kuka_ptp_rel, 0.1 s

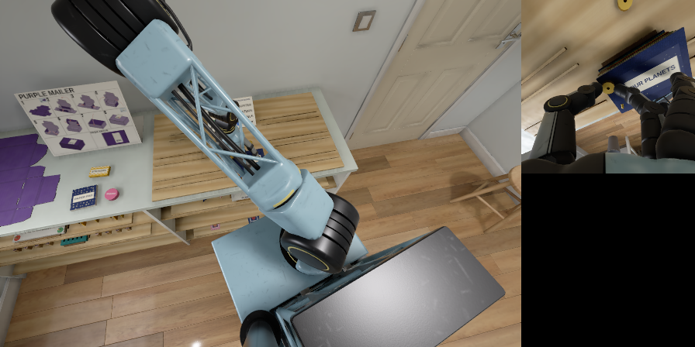R joints -35 46 -36 126 64 28 87, 567 36 94, 1 0 -100, -76 -65 0, 19, tips 0 -22 175, 30 108 169, 0 20 178, -30 109 169. Torso joints 646. Camera -1 174 939, 44 -21 -87, -44 -90 0

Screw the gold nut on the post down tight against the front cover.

PTP_REL {A1 -1.26, A2 0.71, A3 -1.57, A4 0.07, A5 1.44, A6 1.13, A7 8.67}
GRIP(3.9)
